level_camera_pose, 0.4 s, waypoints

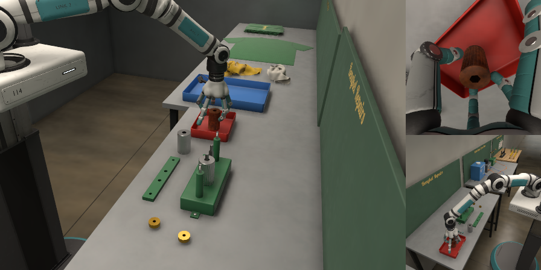R 66 608 1223, 0 100 0, 96 0 -28, 62, tips 0 -39 146, 102 -33 138, 23 32 147, -22 31 147, -101 -33 139. Base. Camera 676, 2 50 87, 100 -3 0
R516652556500600500596500472062t500500500i500500500m500500500r500500500l500500500 B500500500

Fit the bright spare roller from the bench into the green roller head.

R516642556500600500596500472064t500499500i511497491m500501500r499502500l489497491 B499499500
